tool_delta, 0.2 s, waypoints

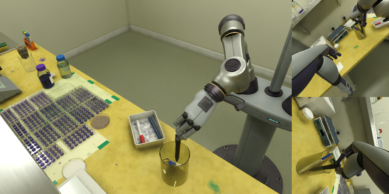R 60 540 459, -59 80 7, -45 -25 -86, 0, tips 16 37 136, 24 64 137, 6 32 86, -11 28 71. L 438 491 416, 0 100 0, 81 0 58, 106, tips 17 12 136, 28 -115 137, 5 -116 138, -18 -116 134. Camera 723, -5 64 77, 100 8 0

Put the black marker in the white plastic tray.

R476502463492499505500t503512496i499489496m500499496r500500498 L500500500
